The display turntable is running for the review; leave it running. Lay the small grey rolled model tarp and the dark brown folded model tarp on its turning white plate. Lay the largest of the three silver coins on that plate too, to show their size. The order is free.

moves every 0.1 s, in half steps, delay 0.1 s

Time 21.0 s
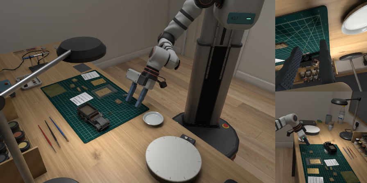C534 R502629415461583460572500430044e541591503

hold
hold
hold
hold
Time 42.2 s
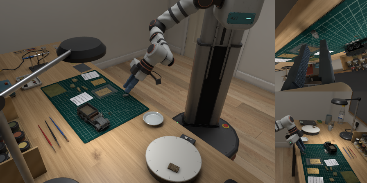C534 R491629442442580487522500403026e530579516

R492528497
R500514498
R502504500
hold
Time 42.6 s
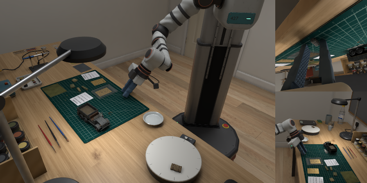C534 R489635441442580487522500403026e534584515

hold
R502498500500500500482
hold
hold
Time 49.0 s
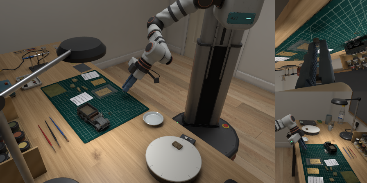C534 R489627441442581487522500403009e527576516

R544478429500472502500
R551480420500468502500
R554482413500466500500
R554488413498466500500
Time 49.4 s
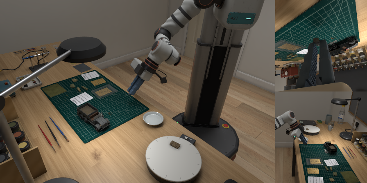C534 R498623427446581476541501409009e538589506

R554492413498466500500
R554496415498466500500
R554498415498464500500
R554500415498464500500
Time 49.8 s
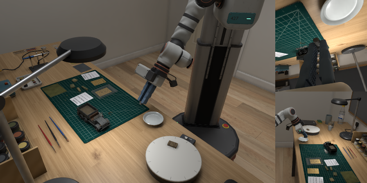C534 R511621405456581461566500425009e555597487

R554500415498466500500
R554500415500466500500
R554500415500466500500
R554500415498466500500
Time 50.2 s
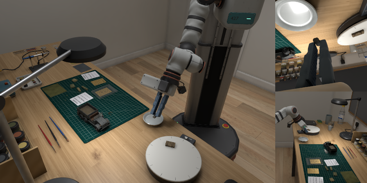C534 R523621386468581451584500446009e564594472

R553500418498466500500
R551500420498468500500
R548502426498476500500
R543506433498484500500
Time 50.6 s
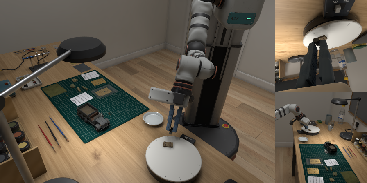C534 R534621369480581444594500467009e568588462

R535512446
R525518464
R512522482
R504522497
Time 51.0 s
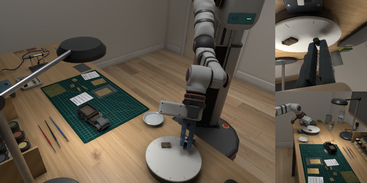C534 R542624356484580443597500474009e573579452

R499514504500500500500
R499506504
hold
hold
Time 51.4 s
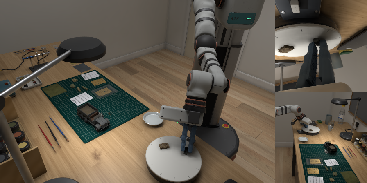C534 R542627356484580443597500474009e573577451

hold
hold
R502498502500500500513
R502498502
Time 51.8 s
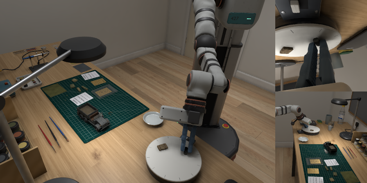C534 R542627356484580443597500474009e573577451

hold
hold
R501498504
R488482512500502500500
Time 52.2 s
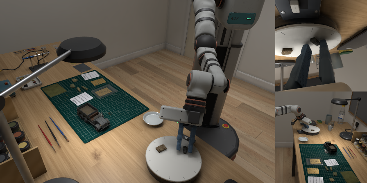C534 R542627356484580443597500474023e573577451

R471464522
R449468540498506500500
R429484557498512500497
R418494562500514500500
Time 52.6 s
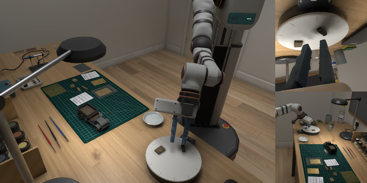C534 R535622361483580443596500471023e569582455

R414500563500514500493
R416500565500516500500
R418500564500516502495
R419500566498516502500
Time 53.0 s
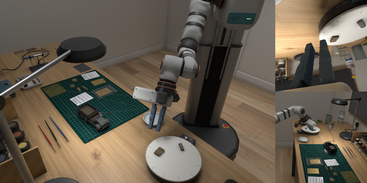C534 R517622375477580445592500461016e558588466

R419500566498516500500
R421498568500514500500
R423498572500514502489
R425498571498516502500
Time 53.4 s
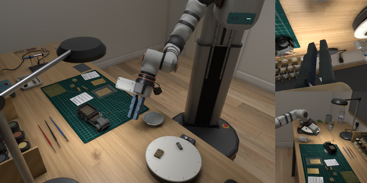C534 R498622389470579447587500450011e545588478

R425498571498516502500
R425498571500516500500
R425500569500514500500
R429508557500514502500
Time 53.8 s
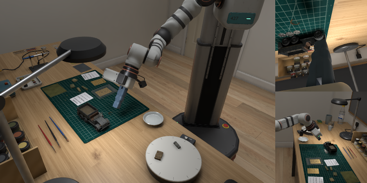C534 R479622407463579451579499439000e529580496

R435516542500512502500
R452526519500508502500
R469530498500506502500
R486522490
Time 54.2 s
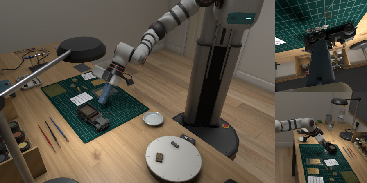C534 R465627414458578453574500433000e529579493

hold
hold
hold
hold
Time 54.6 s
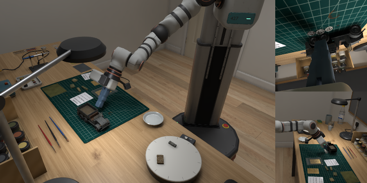C534 R464628413458578454574500432000e530580492

hold
hold
R504498499
hold
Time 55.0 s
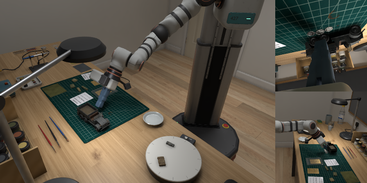C534 R464629413458578454574500432000e530580491

hold
hold
hold
hold
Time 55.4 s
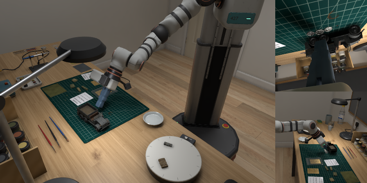C534 R465629413458578454574500432000e530580491

hold
hold
hold
hold
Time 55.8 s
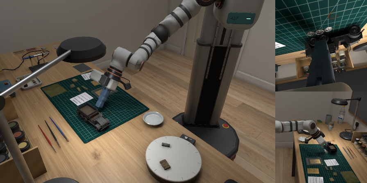C534 R465629413458578454574500432000e530580491

hold
hold
hold
hold
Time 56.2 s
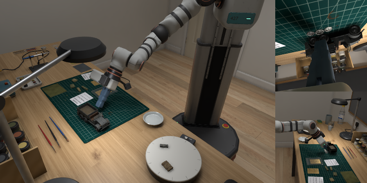C534 R465629413458578454574500432000e530580491

hold
hold
hold
hold
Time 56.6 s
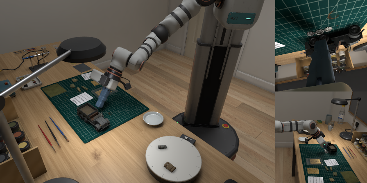C534 R465629413458578454574500432000e530580491

hold
hold
hold
hold
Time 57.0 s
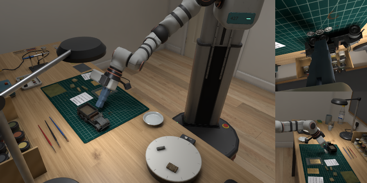C534 R465629413458578454574500432000e530580491

hold
hold
hold
hold
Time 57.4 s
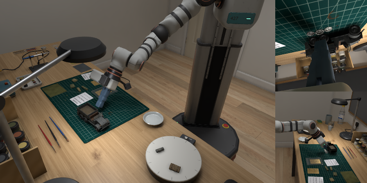C534 R465629413458578454574500432000e530580491

hold
hold
hold
hold
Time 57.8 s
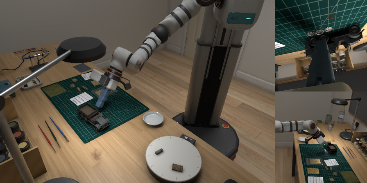C534 R465629413458578454574500432000e530580491

hold
hold
hold
hold
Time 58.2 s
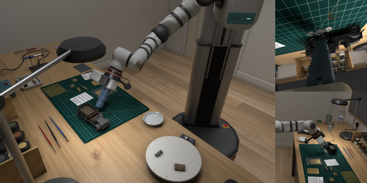C534 R465629413458578454574500432000e530580491

hold
hold
hold
hold
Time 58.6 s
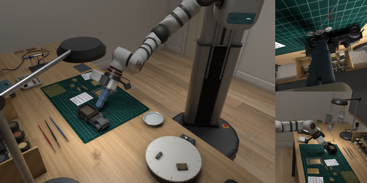C534 R465629413458578454574500432000e530580491

hold
hold
R499512496
R497526492
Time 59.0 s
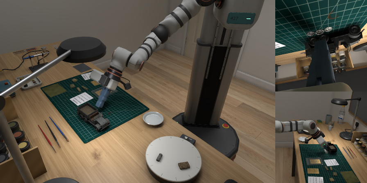C534 R464629413458578454574500432000e531581490

R497526492
R499518494
R502512498
R502508502
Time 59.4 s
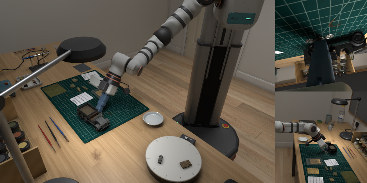C534 R464634411458578454574500433000e533581485

R503502504
R505502507
R508502511
R512502514
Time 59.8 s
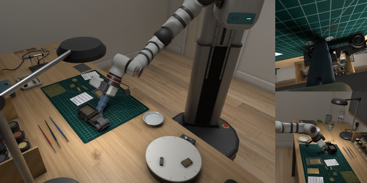C534 R464635411457578454574500432000e533582486

R514504514
R514504514
R514504514
R512502514
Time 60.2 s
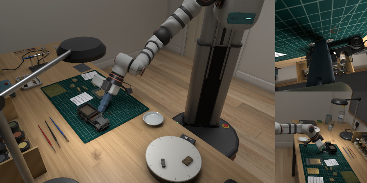C534 R466635414457578454574500432000e533583491

R510496511
R507488503502500498526
R506482487
R511482476
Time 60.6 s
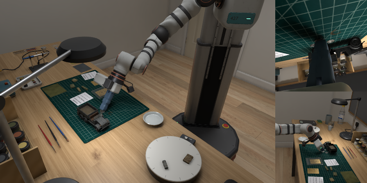C534 R468634415458578454574500432000e531582495

R509488480502500500500
hold
hold
hold
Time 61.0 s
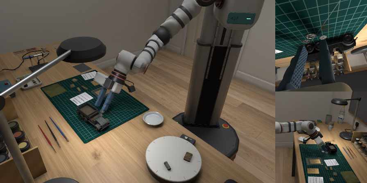C534 R469631412458579455574500432032e532582491

hold
hold
hold
hold
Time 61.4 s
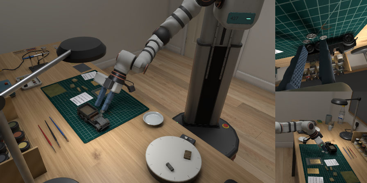C534 R469631412458579455574500432032e532582491

R500498502
hold
hold
hold
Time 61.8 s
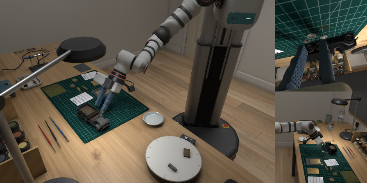C534 R469631412458579455574500432032e532582491

R502498502
hold
hold
hold
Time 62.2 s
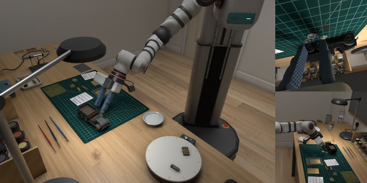C534 R469631412458579455574500432032e532582491

hold
hold
hold
hold
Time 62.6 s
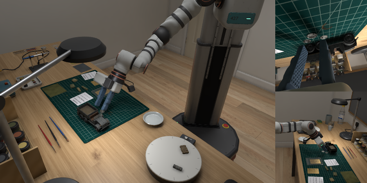C534 R469631412458579455574500432032e532582491

hold
hold
hold
hold
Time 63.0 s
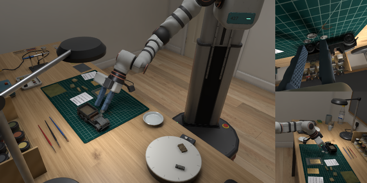C534 R469631412458579455574500432032e532582491

hold
hold
hold
hold
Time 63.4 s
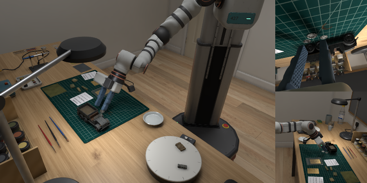C534 R469631412458579455574500432032e532582491

hold
hold
hold
hold
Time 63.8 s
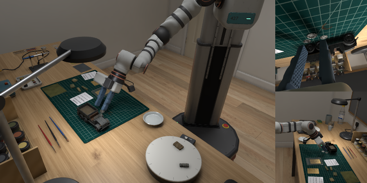C534 R469631412458579455574500432032e532582491

hold
hold
hold
hold
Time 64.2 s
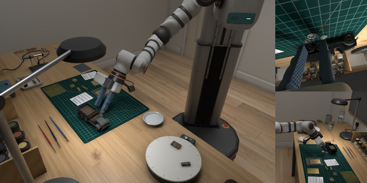C534 R469631412458579455574500432032e532582491

hold
hold
hold
hold
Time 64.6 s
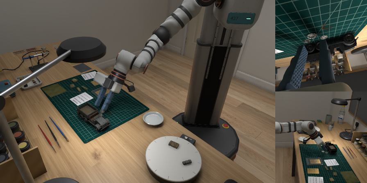C534 R469631412458579455574500432032e532582491

hold
hold
hold
hold
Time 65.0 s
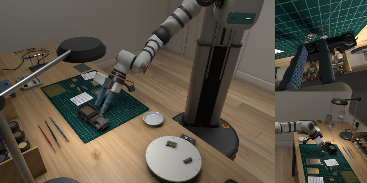C534 R469631412458579455574500432032e532582491

hold
hold
hold
hold
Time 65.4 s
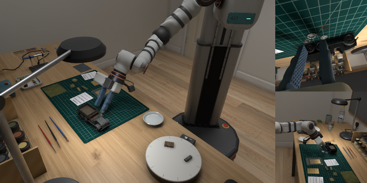C534 R469631412458579455574500432032e532582491

hold
R502510502
R502520502
R502516502
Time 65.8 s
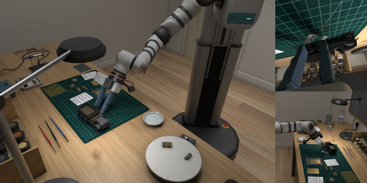C534 R469632412458579455574500432032e533583491

R502510502
hold
hold
R500498500500500500484
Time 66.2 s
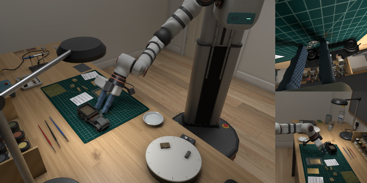C534 R469635412458579455574500432032e534583490

hold
hold
hold
hold
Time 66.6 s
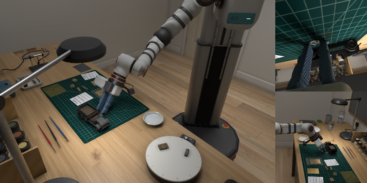C534 R468635412458579455574500432020e534583490

R504490501
R504480501
R502466502
R502460500
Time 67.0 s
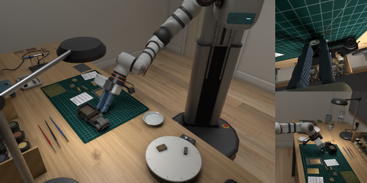C534 R469633412458579455573500432020e533583491

R502472502
hold
R502498500
hold
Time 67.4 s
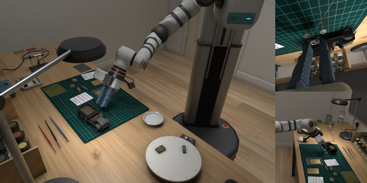C534 R469628412458579455574500432020e530581493

hold
hold
hold
hold
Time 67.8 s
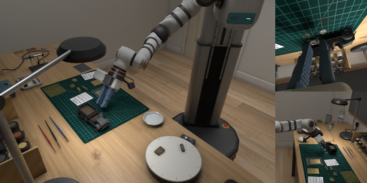C534 R469628412458579455574500432020e530581493

hold
hold
hold
hold
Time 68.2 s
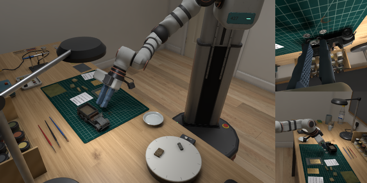C534 R469628412458579455574500432020e531581493

hold
hold
hold
R526488482500492500500
